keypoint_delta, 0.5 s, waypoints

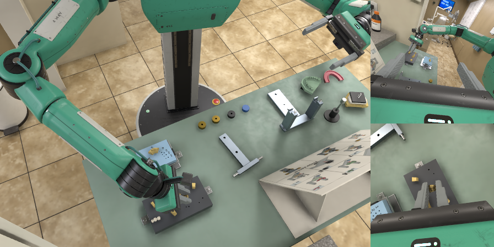R 3 819 273, 52 85 7, 14 0 -99, 15. L 360 568 593, -87 7 -48, -48 -20 85, 110. Base. Camera 899, 0 85 53, 100 0 0

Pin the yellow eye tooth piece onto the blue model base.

R440473641508500437488500468 L499500500501500500501500500 B500500500
